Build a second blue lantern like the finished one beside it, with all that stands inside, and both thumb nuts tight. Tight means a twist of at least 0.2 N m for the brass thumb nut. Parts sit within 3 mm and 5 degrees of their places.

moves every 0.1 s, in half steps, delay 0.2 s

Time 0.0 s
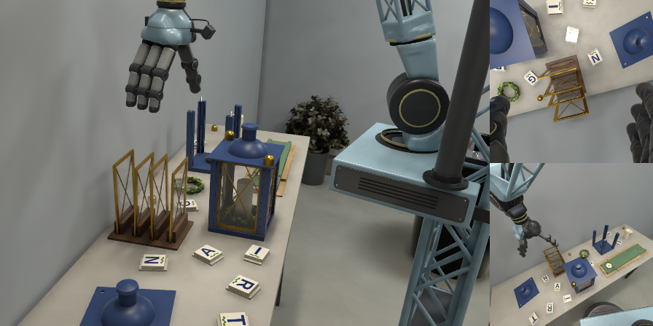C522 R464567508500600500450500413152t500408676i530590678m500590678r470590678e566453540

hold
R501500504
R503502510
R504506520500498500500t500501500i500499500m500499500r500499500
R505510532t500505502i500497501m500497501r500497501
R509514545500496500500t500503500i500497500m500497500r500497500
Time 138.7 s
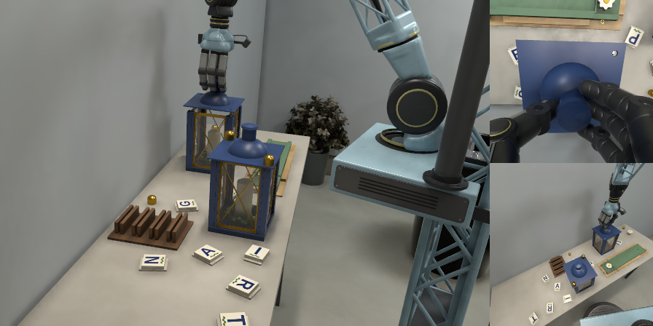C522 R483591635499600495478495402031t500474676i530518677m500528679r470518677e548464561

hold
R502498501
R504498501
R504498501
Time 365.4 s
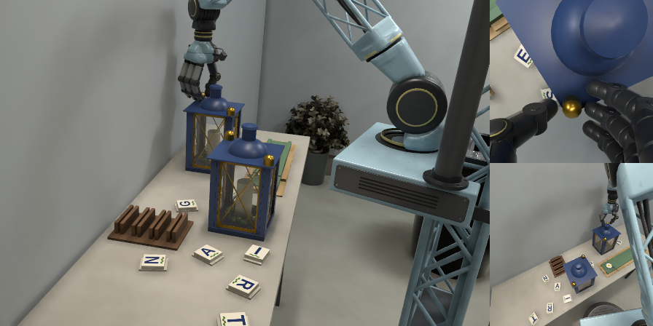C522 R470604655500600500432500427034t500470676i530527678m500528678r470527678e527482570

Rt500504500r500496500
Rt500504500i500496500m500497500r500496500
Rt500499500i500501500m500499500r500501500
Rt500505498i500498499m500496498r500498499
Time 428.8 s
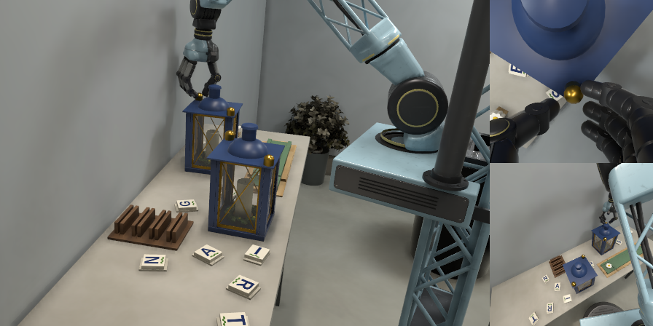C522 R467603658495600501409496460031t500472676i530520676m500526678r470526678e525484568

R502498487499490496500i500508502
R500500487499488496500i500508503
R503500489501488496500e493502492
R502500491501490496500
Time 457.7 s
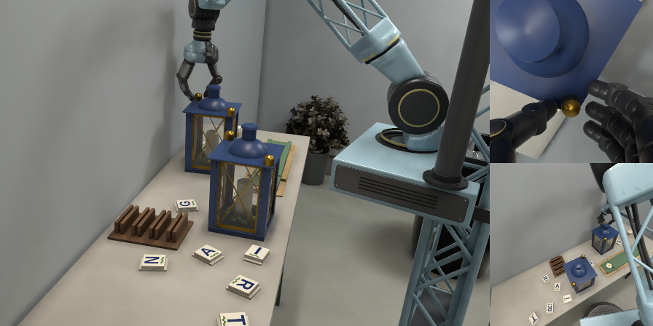C522 R468604653496600499405496469036t500470675i530528678m500528678r470528678e524483564

R502502501499482502500
R501504502t500499500
R500504500500498500500
R500506500
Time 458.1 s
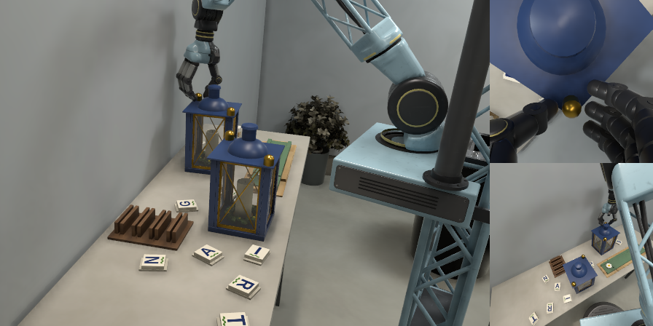C522 R468604653494600496412493452034t500470676i530528678m500528678r470528678e526482567

hold
hold
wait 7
R500502500
hold
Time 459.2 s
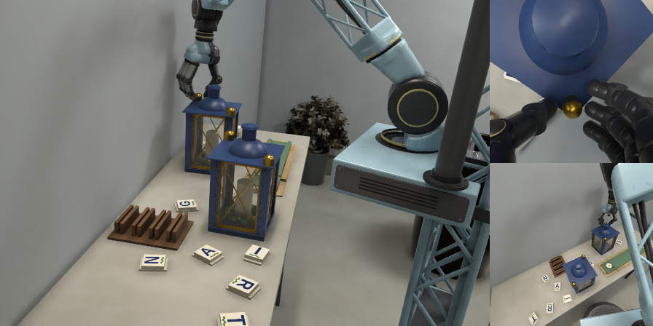C522 R468604653494600497413493452035t500469675i530528678m500528678r470528678e526482567

R500500500
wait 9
R500500500501500498500
R500500500503500495500
R498500501
hold
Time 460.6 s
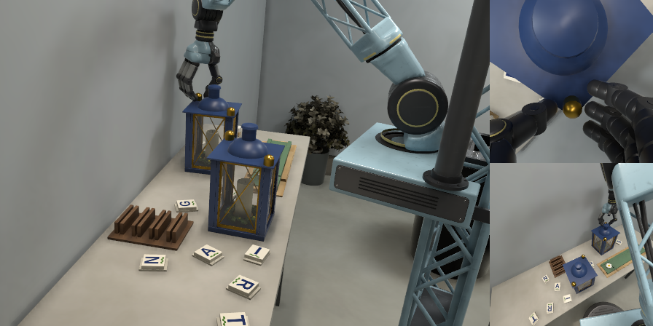C522 R469604653494600497413494452035t500470675i530528678m500528678r470528678e526482567

hold
Rt500501500i500499500m500499500
Rt500504500i500495500m500496500r500496500
Rt500508500i500496500r500492500
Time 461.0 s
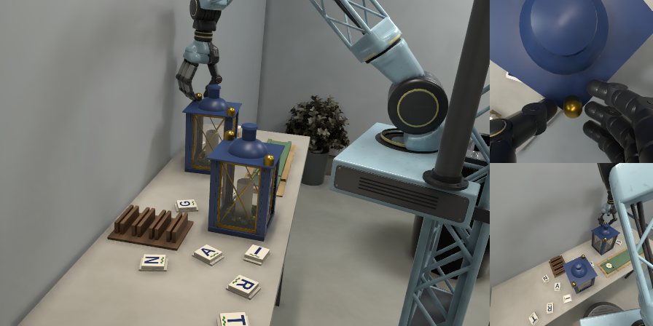C522 R468604653496600498412495452035t500469675i530528678m500528678r470528678e525483567

Rt500506500i500496500m500496500r500495500
Ri500496500m500496500r500496500
Rt500504500i500496500m500496500r500496500
Ri500496500m500501500
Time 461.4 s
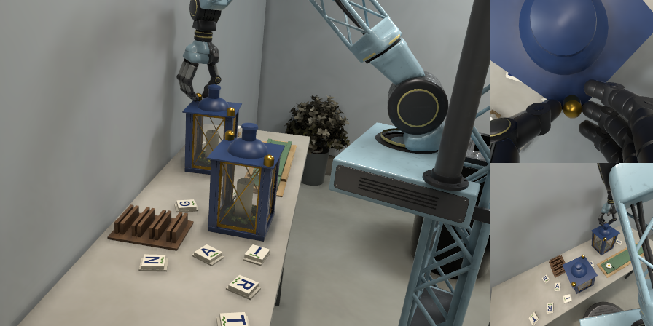C522 R468604653496600498412495452025t500476675i530523678m500524678r470522678e525483567

Rt500504499i500499500m500498500r500499500
Rt500512495i500495498m500493498r500496498
Rt500520491i500491497m500487496r500492497
Rr500492497
Rt500518493i500493498m500486496r500493498
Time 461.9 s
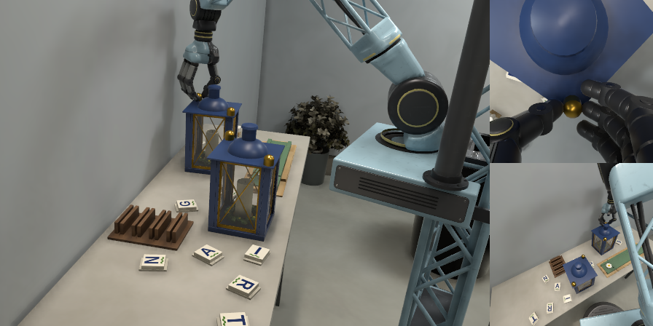C522 R468604653496600498412495452022t500478675i530520678m500524678r470519677e525483567

Rt500516494i500497499r500497499
Rt500514495i500499500r500499500
Rt500512496i500501501m500486496r500501501
Rt500509497i500503501m500488497r500503501
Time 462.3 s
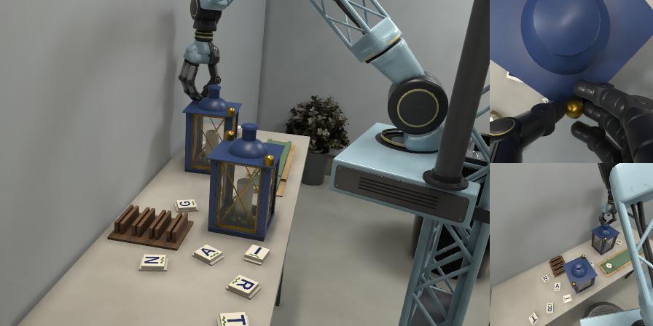C522 R469604653496600498412495452020t500481674i530511675m500524678r470511674e525483567

R497500497500506500500t500508497i500503501m500490497r500503501
R498500499500512500500t500507498i500503501m500491498r500503501
R498500499500516500500t500506498i500503501m500490497r500503501
R498502499500518500500
R499502498500518500500t500506498
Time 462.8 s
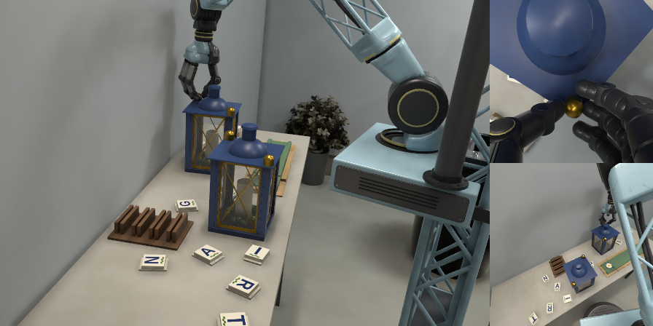C522 R469604653496600498410495457021t500480675i530514676m500524679r470514676e525483566

R499502498500518500500t500506498m500491498
hold
hold
R499502498500502500500
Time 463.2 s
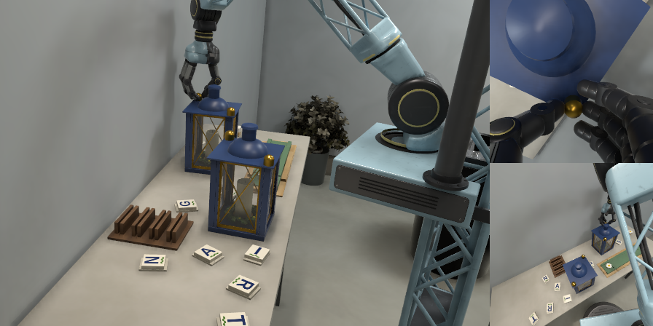C522 R469604653496600498405495468021t500480675i530516676m500524678r470515676e524483565

hold
hold
R499502498500508500500
R499502498500514500500
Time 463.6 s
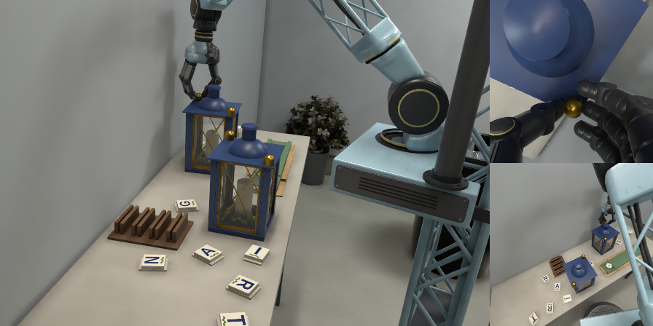C522 R469604653496600499405495469021t500480675i530516676m500524679r470515676e524483565

R499502498500518500500e488508489
R499502498500518500500t500505498i500501500
R499502498499518498500m500491497
R500500500500516500500t500506498
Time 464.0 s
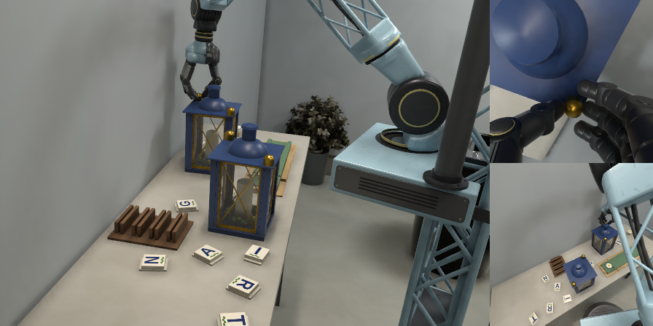C522 R469604653495600499402495479021t500479675i530516676m500524679r470515676e523484564

R500502500500510500500t500507498
Rt500508497i500499500
Rm500491497
Rt500508497m500490497r500499500
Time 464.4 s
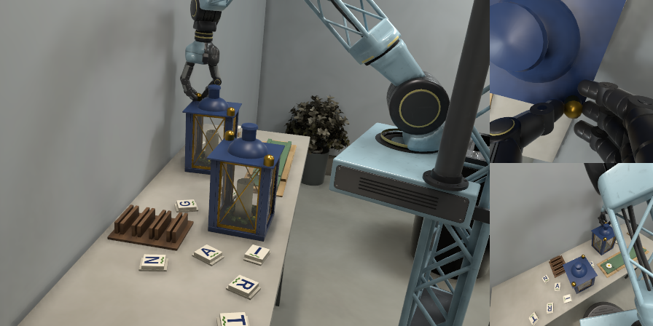C522 R469604653496600499401496487021t500479675i530516677m500523679r470515676e522484562

Rt500511496i500498499m500489496r500498499
Rt500519493i500494498m500484495r500494498
Rt500523490i500491497m500481494r500491497
hold
Rt500522490i500494498m500479493
Rt500522490m500478492r500497499
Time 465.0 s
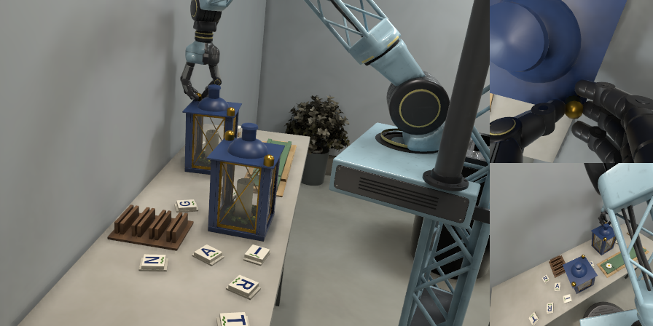C522 R469604653496600499401496487020t500481675i530511675m500524679r470511675e522484562

Rm500477492
hold
hold
R498500501500506500500
R498500501500510500500
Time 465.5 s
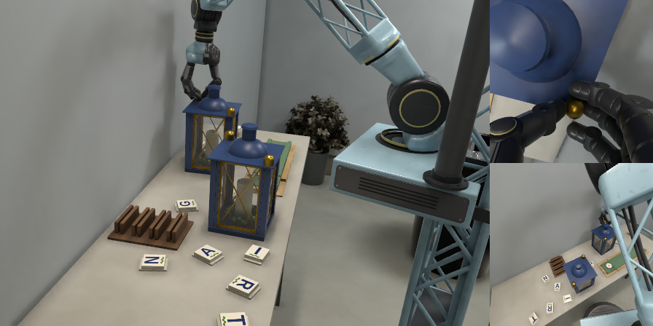C522 R469604653496600499401496487019t500482675i530506673m500525679r470505673e522484562

R498502499500512500500
R498502499500512500500
hold
hold
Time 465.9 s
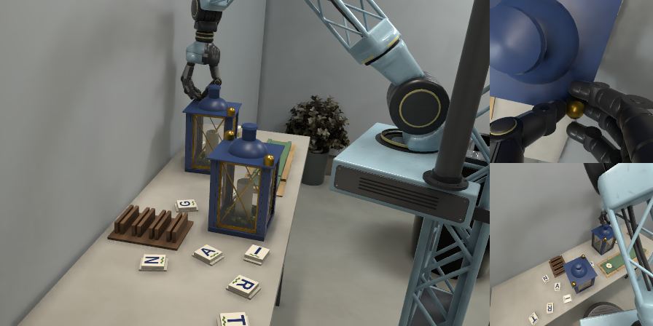C522 R469604653495600499400495493019t500482675i530505673m500525679r470505673e522484562

hold
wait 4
R498500501499506498500
R498500501499512498500
R498500501502514499500t500521491i500499500m500475491r500499500
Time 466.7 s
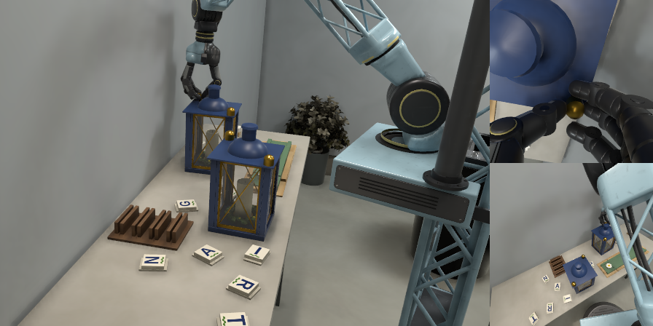C522 R469604653495600499400495496019t500482675i530505673m500525679r470505673e522484562

R499500498502512499500
R498500501500508500500
R498502501
hold
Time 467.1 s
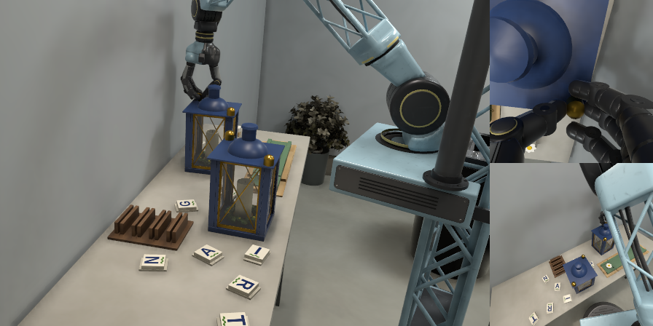C522 R469604653496600500400496504019t500483675i530505673m500525679r470505673e521485561

hold
hold
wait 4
R498500501500506500500
R498500501500510500500
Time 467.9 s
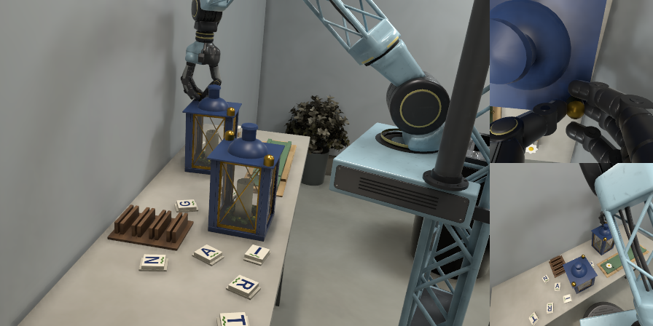C522 R469604653495600500400495505019t500483675i530505673m500525679r470504673e521485561

R498500501500512500500
R498500499499512498500
Rm500474490
hold
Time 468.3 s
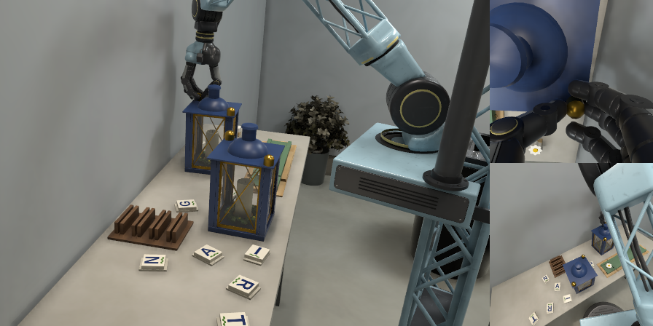C522 R469604653495600500401495512019t500483675i530505673m500525679r470504673e521485560

hold
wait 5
R498500499500506500500
R498500499500512500500
R498500499502514499500
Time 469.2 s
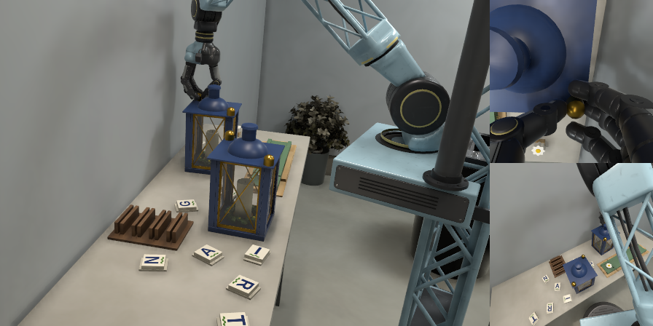C522 R469604653496600500401496513019t500483675i530505673m500525679r470504673e521485560

R498500499502512499500
hold
hold
hold
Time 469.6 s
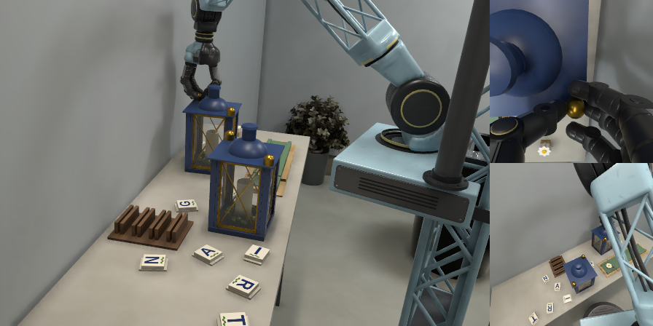C522 R469604653496600501402496521019t500483675i530505673m500525679r470504673e520486559

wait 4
R498500501500508500500e492506494
R498500501500514500500
R498500499500516500500
R498500499500514500500t500520492m500473490
